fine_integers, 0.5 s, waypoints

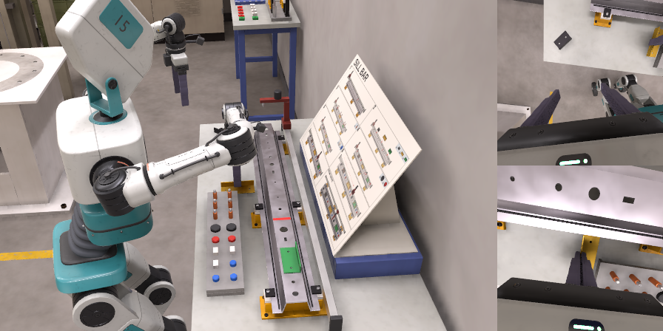R 435 31 22, 0 0 -100, -26 -97 0, 2. L 339 353 213, 0 0 -100, 0 -100 0, 102. Base. Camera 43 -1280 982, 26 79 -55, 94 -33 -3
43456,3124,2239,-31121,4146,-53,248,33936,35322,21283,31397,-65,11,10244,0,0,0

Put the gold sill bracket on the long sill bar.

44019,2174,9540,-30826,6096,14,0,33924,35320,21291,31397,-65,15,10243,10,-2,-2
